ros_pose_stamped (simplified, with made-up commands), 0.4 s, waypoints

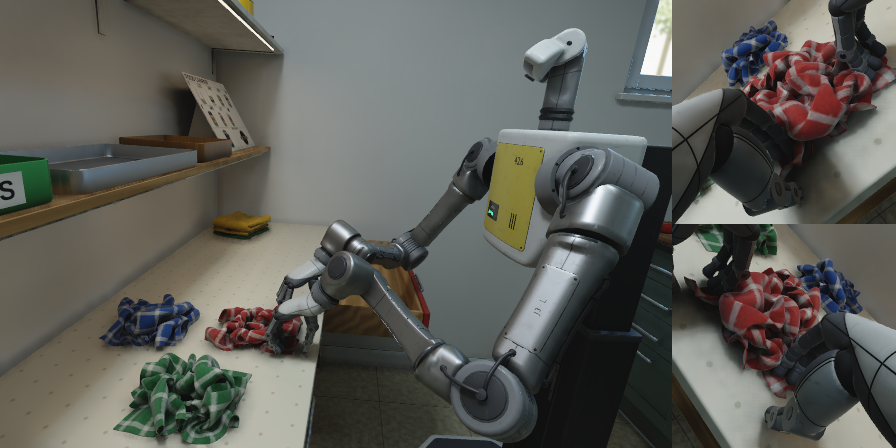R 594 -64 818, 3 1 -100, 93 37 4, 34, tips 15 26 134, 24 75 136, 6 76 136, -12 77 131. L 593 91 818, 4 0 -100, -98 18 -4, 34, tips 14 -26 134, 25 -76 136, 7 -76 135, -11 -76 132. Base. Camera 529 839 1313, -2 -97 -26, -100 0 7
right_pose: {position: {x: 0.5941, y: -0.0639, z: 0.8179}, orientation: {x: 0.562, y: 0.827, z: 0.014, w: 0.011}}
right_gripper: {position: 0.0336}
right_thumb: {thumb_x: 0.0145, thumb_y: 0.0258, thumb_z: 0.1340}
right_index: {index_x: 0.0245, index_y: 0.0755, index_z: 0.1359}
right_middle: {middle_x: 0.0061, middle_y: 0.0756, middle_z: 0.1357}
right_ring: {ring_x: -0.0116, ring_y: 0.0767, ring_z: 0.1312}
left_pose: {position: {x: 0.5934, y: 0.0914, z: 0.8185}, orientation: {x: -0.640, y: 0.768, z: -0.012, w: 0.013}}
left_gripper: {position: 0.0340}
left_thumb: {thumb_x: 0.0145, thumb_y: -0.0256, thumb_z: 0.1342}
left_index: {index_x: 0.0246, index_y: -0.0758, index_z: 0.1357}
left_middle: {middle_x: 0.0067, middle_y: -0.0758, middle_z: 0.1355}
left_ring: {ring_x: -0.0115, ring_y: -0.0764, ring_z: 0.1317}
base: {forward: 0.0000, left: 0.0000, turn_left: 0.000}

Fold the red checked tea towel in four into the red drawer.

right_pose: {position: {x: 0.5936, y: -0.0637, z: 0.8127}, orientation: {x: 0.562, y: 0.827, z: 0.014, w: 0.011}}
right_gripper: {position: 0.0332}
right_thumb: {thumb_x: 0.0149, thumb_y: 0.0253, thumb_z: 0.1337}
right_middle: {middle_x: 0.0072, middle_y: 0.0760, middle_z: 0.1347}
left_pose: {position: {x: 0.5934, y: 0.0918, z: 0.8136}, orientation: {x: -0.640, y: 0.768, z: -0.012, w: 0.013}}
left_gripper: {position: 0.0339}
left_thumb: {thumb_x: 0.0141, thumb_y: -0.0257, thumb_z: 0.1341}
base: {forward: 0.0000, left: 0.0001, turn_left: 0.000}
